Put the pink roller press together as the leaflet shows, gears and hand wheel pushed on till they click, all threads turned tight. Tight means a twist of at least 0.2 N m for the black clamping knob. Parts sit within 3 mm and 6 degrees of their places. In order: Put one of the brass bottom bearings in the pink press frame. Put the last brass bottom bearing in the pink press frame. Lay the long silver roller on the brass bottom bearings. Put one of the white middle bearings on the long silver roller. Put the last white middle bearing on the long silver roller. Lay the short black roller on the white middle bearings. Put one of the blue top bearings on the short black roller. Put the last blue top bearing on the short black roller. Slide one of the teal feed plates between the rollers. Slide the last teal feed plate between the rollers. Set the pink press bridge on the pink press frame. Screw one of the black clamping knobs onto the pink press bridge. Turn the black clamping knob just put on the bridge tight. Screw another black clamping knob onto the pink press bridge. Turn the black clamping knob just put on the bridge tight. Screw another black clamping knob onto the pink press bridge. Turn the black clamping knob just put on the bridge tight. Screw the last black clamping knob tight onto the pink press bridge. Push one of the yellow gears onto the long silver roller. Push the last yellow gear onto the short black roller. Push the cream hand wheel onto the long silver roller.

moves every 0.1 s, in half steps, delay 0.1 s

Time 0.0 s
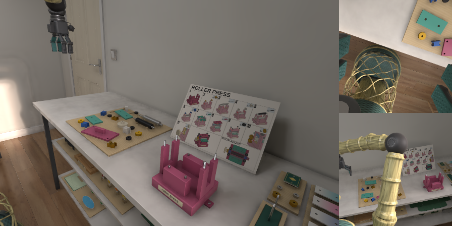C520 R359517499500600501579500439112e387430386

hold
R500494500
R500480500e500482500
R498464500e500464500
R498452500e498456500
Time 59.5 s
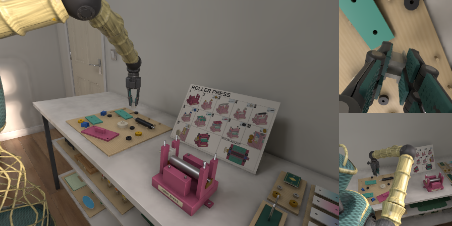C520 R454580504501600501600499504020e436472399

R565474388498516500500e512474401
R565472392500516500500e508478402
R565472392500518500500e504480404
R565472390498518502500e502484406
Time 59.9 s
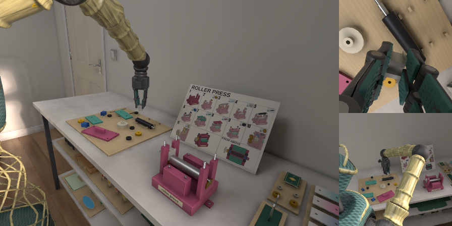C520 R469574479501600501600499491020e439467376

R563472390498516502500e500486410
R563472390498516500500e495488412
R563472392498516500500e491490413
R565474392500516500500e489494417
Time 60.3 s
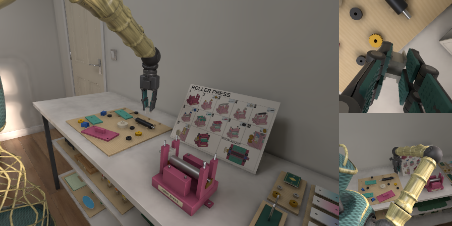C520 R483568454500600501598500478020e439464355

R565472392500516500500e487494419
R563472390498518500500e487498423
R563470392498518498500e486500429
R563472392498516498500e486502433
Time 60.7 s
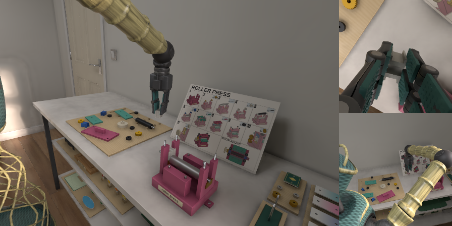C520 R497562430500600501594500465020e436463337

R565474392498516500500e486504439
R565476392500518500500e485506443
R565478390500518500500e487510447
R563484390498516500500e489512453
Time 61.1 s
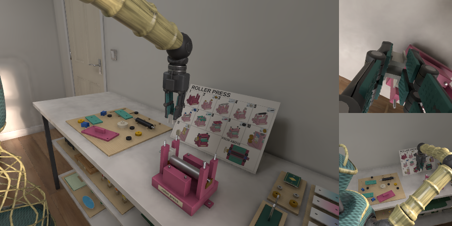C520 R512556405500600501589500454020e433464322

R563490390498516498500e492516459
R565496390498516498500e494520464
R565500390498516500500e498524470
R560504398498516500500e501524476
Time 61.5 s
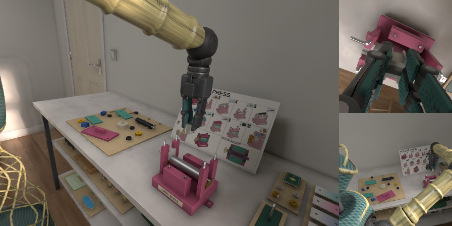C520 R526554380501600501582500443020e431468312

R556508407500514498500
R540524432500510498500
R525538459498508498500
R511540483
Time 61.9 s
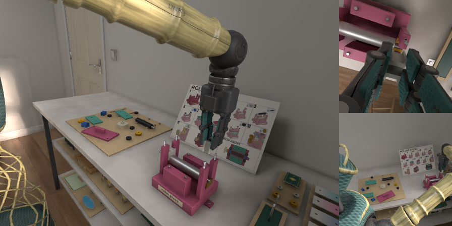C520 R537558362501600501576500435020e432474308

R502532498
R498516502
hold
hold
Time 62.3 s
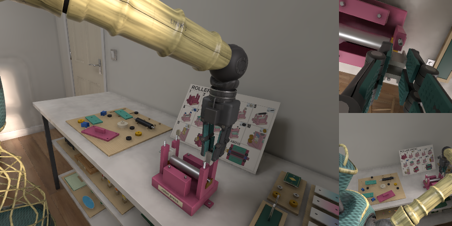C520 R538564360501600500575499434020e433476308

hold
hold
R498498502
R498498504
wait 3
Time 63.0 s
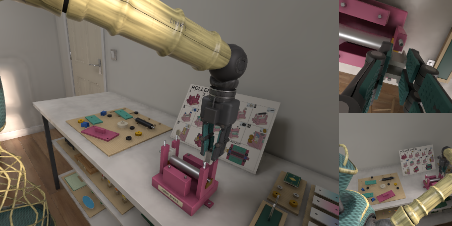C520 R538564361501600500575499434020e433476308

R498504500
R498510500
R500512500
R500510500
R498508502
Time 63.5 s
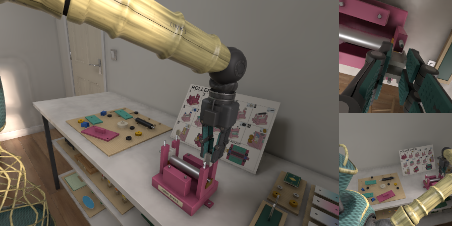C520 R538566360501600500575499434020e433477308

R498508502e502510496
hold
hold
hold
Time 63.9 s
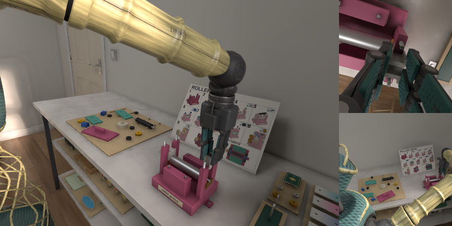C520 R538568360501600500575499434020e434478308

hold
hold
R498510502
R498520502
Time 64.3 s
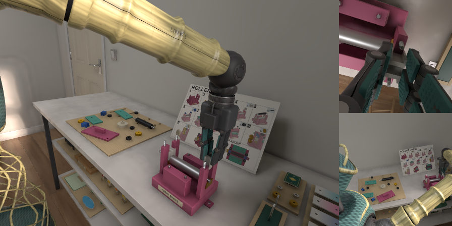C520 R538568360501600500575499434020e434478308

R498532502
R500540502
R500540502
R498534502
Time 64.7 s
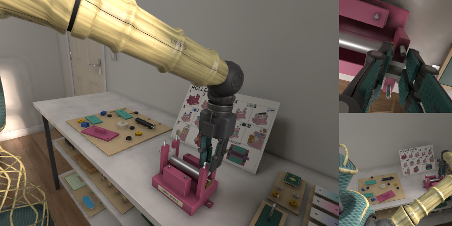C520 R538574360501600500575499434020e435481309

R498524502
R498516502
R498508502
R498504502500500500510
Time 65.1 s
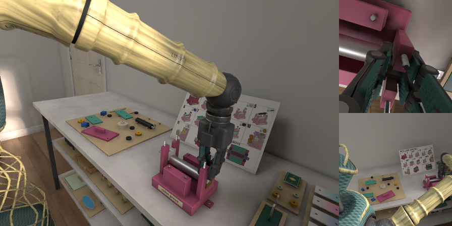C520 R538580360501600500575499434020e436483309

hold
hold
hold
hold
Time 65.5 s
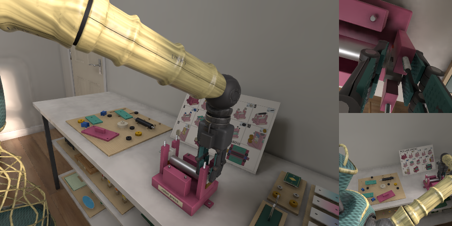C520 R538581361501600500575499434031e436483310

hold
hold
R500484500e498500496
R500464502e494492494
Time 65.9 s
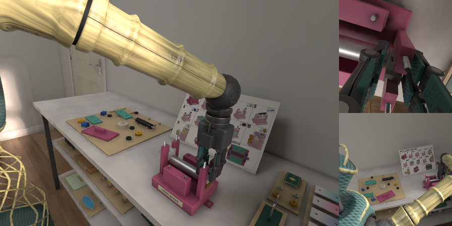C520 R538581361501600500575499434031e436483309

R498434502e490476495
R496412508500502500527e486464497
R486416525500508500500
R475436547500516500500
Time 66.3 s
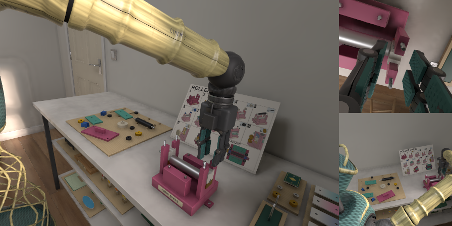C520 R537566362502600501574499433042e434478308

R459466576500526502500
R446486599500534502500e498462534
R439494614498538500500e501464542
R434496620500542500500e503462552
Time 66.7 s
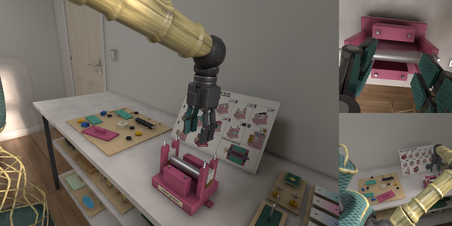C520 R527559380501600500558499419058e432469313

R434502622500542500500e502462560
R434512620500540502500e506468568
R435518618502540502500e506470572
R435524618502542500500e505474578
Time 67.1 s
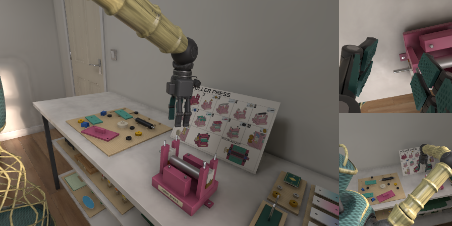C520 R513561406501600499530499405058e433461326

R435526618500542500500e505478584
R435526618500540500500e504480590
R437528618500540500500e502482594
R437528616502540500500e498486600
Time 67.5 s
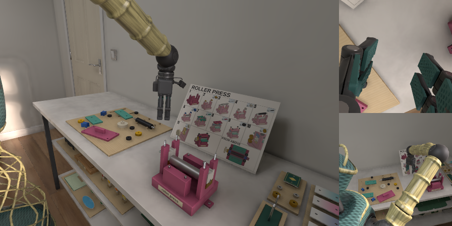C520 R499567433501600499498499400058e433455345

R437528616502540502500e494490602
R437526616502542500500e491492606
R437528618500542500500e487494609
R435528618500540500500e483500611
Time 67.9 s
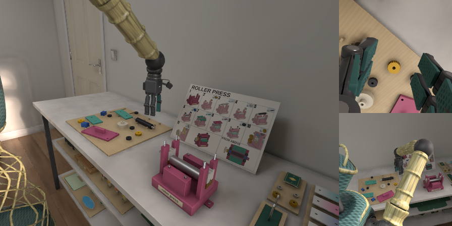C520 R484573459500600499467499406058e432452369

R437528614502538500500e479502609
R441528607502536500500e476506603
R453534587500530500500e481516587
R464542562500522500500e490522566
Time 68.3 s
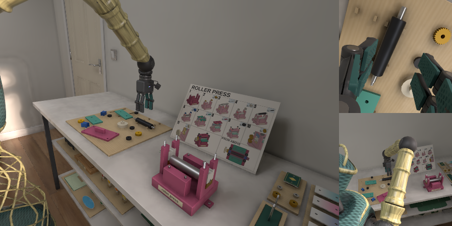C520 R470581485500600499440499420058e426454398

R482542533502512500500
R495534510502504500500
R498518500
R500504500
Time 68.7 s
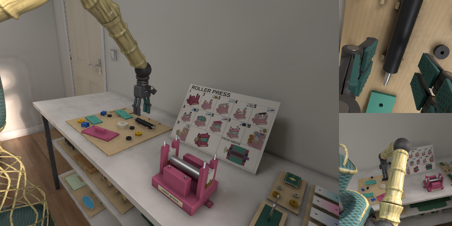C520 R468588490499600499435499424058e426457404

hold
hold
hold
hold
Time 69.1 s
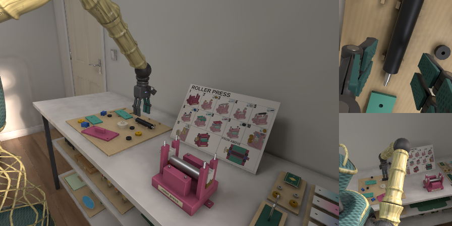C520 R468588490499600499435499424058e427458404

hold
R500500498
hold
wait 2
R498500500500500500485
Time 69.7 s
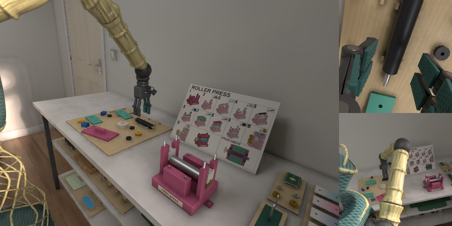C520 R468588489499600500435499424058e427458404

hold
R500500500
hold
R500500500
R506508494
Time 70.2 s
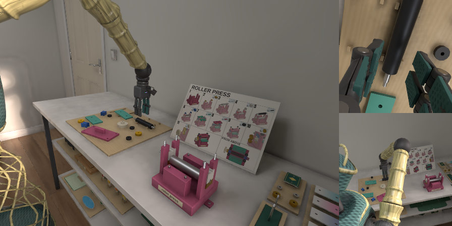C520 R468588489499600500435499424043e427458404

R513520487500502498500
R519530483
R519536483
R511536487e514524495
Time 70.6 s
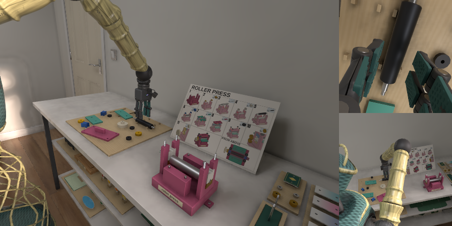C520 R471593487500600500435500424043e429461404

R502534496e512522499
R500528500
R500524500
R500514500
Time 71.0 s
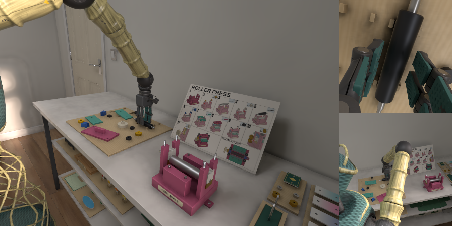C520 R472601485500600500435500424043e431465404

hold
hold
R498498500500502500472
hold
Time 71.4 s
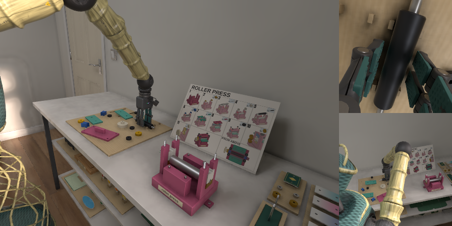C520 R472602485500600500435500424043e431466405

hold
hold
hold
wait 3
R500486500
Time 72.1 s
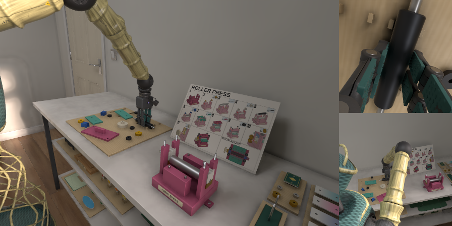C520 R472602485500600500434500425029e431466405

R502470496500500500500
R507444482
R514424465e495456452
R530430434e502458428
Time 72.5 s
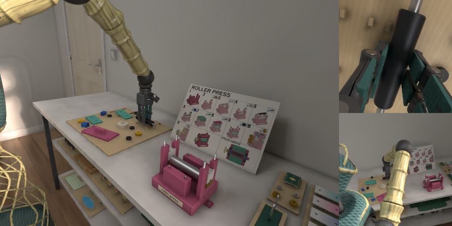C520 R473594483500600499434500425029e430462402

R544444407e505464412
R549452393e506468404
R549452389e504472404
R549450389e502474404
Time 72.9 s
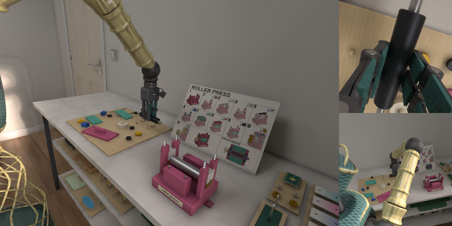C520 R482583462500600500434500425029e430454384

R549450391e498478406
R549452391e494480407
R549454389500500500500e494486409
R551450389e491488411
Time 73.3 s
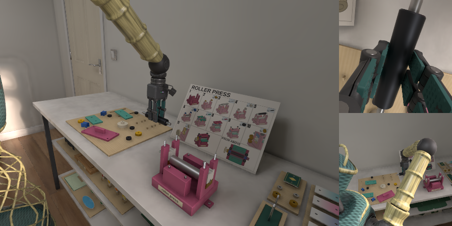C520 R493573438500600500434500425029e430449363

R551452389500502498500e489490415
R551456389e489496417
R549462389500500500500
R551468387
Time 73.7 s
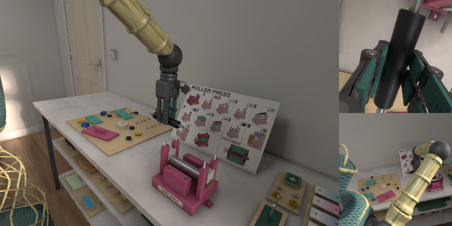C520 R505564413500600501434501425029e428447343

R551476385e492514429
R551486385e496522432
R551492387e498524438
R544498405e499524452
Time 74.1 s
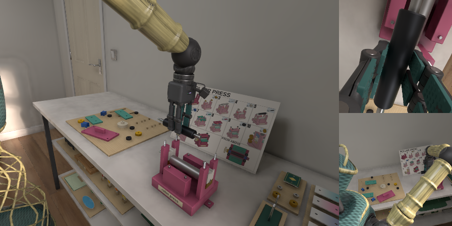C520 R516561387500600501434501425029e427450327

R533508426
R519528455
R509544479
R502544494500500498500
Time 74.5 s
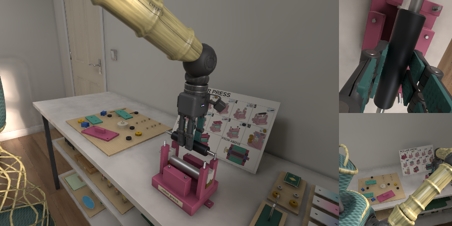C520 R523566372500600501434501425029e427456319

R500530502e510516499
R498510502
R496496502
hold
